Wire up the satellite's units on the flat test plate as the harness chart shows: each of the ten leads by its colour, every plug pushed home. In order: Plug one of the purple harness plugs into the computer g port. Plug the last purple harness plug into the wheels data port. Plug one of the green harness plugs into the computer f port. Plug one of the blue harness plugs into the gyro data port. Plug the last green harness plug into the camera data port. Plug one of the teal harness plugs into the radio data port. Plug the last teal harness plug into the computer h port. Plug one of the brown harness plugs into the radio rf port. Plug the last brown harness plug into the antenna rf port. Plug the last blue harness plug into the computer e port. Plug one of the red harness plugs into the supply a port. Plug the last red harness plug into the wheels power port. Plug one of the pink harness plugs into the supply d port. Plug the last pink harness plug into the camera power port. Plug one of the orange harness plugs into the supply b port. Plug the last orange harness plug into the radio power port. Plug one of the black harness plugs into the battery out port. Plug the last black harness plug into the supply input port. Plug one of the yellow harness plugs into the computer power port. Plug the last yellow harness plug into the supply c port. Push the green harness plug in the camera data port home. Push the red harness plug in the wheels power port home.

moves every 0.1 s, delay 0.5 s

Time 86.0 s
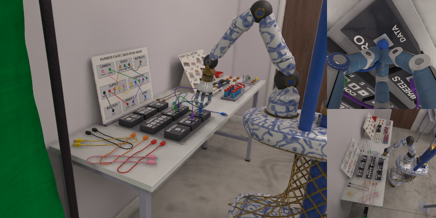C521 R553627597487599508486506401000t500492646i503502643m492506645e607504565

R500502500t500498499i504502501m501497498
R500501500t500488501i514508504m491503501
Rt500485501i518510504m488505501
R500500501t500486502m487506502
R500498501t500494501m493504501
R500498500
R500497500
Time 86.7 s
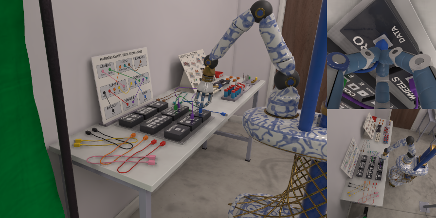C521 R553627597488599508486506401000t500490645i504502642m492506645e608504565

R500495500
R500493500
R500490500
R500486500
R500482500499500499500
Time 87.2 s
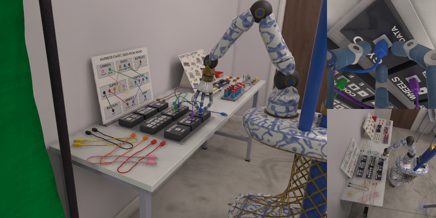C521 R553627597488599507486506401031t500476647i520512646m479512647e607504565

R501479500499500498500
R500475501498500497500
R500470500497500496500
R499466501497500496500
R500466500498500495500
